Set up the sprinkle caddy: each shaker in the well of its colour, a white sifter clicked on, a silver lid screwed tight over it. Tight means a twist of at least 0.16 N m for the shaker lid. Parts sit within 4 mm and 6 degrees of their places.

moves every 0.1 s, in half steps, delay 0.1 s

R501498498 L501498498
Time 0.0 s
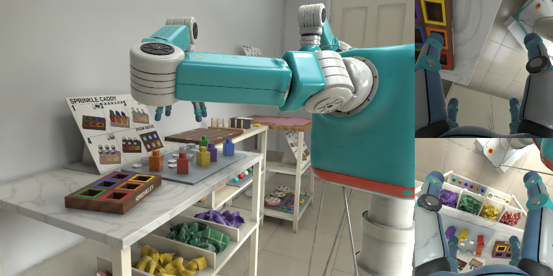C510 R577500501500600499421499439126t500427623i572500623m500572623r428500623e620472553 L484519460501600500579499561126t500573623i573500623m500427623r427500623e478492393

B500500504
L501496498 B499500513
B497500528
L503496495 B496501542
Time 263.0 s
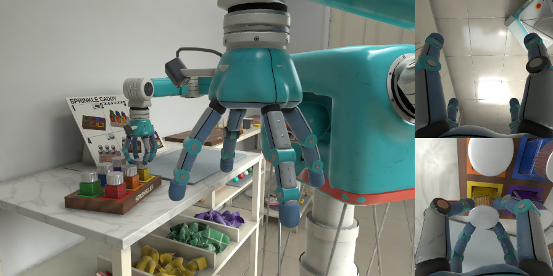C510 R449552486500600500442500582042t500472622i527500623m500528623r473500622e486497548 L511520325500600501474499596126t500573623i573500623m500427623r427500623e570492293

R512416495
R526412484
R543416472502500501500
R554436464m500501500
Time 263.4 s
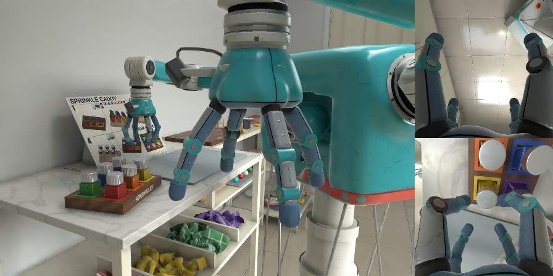C510 R454533482500600500442500582052t500467623i534500623m500533623r467500623e485490546 L511520325500600501474499596126t500573623i573500623m500427623r427500623e570492293

R557460461t500499500r499500500
R550480467
R537490476
R520494487
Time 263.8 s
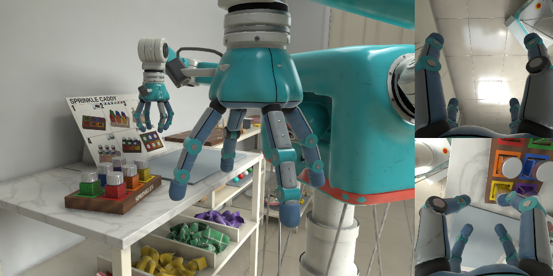C510 R464528475500600500442500582054t500466623i534500623m500533623r467500623e483488543 L511520325500600501474499596126t500573623i573500623m500427623r427500623e570492293

hold
R503498499
hold
hold
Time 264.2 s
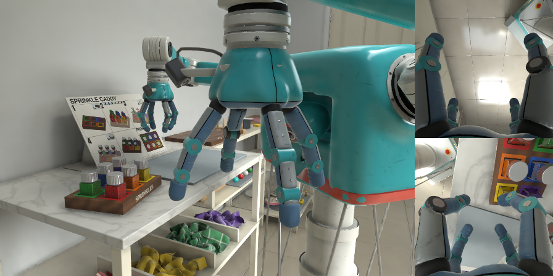C510 R465528474500600500442500582054t500466623i534500623m500533623r466500623e483488542 L511520325500600501474499596126t500573623i573500623m500427623r427500623e570492293

hold
hold
hold
hold
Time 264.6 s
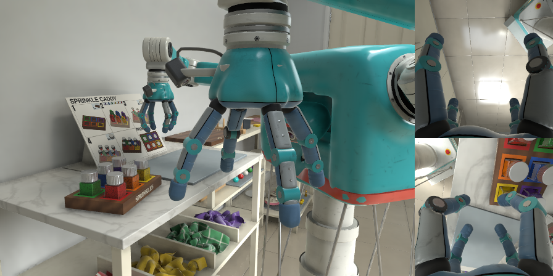C510 R465528474500600500442500582054t500466623i534500623m500533623r466500623e483488542 L511520325500600501474499596126t500573623i573500623m500427623r427500623e570492293

hold
hold
hold
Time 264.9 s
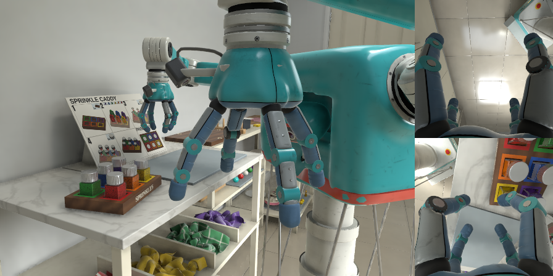C510 R465528474500600500442500582054t500466623i534500623m500533623r466500623e483488542 L511520325500600501474499596126t500573623i573500623m500427623r427500623e570492293

hold
hold
hold
hold
hold
hold
hold
R502496501
done
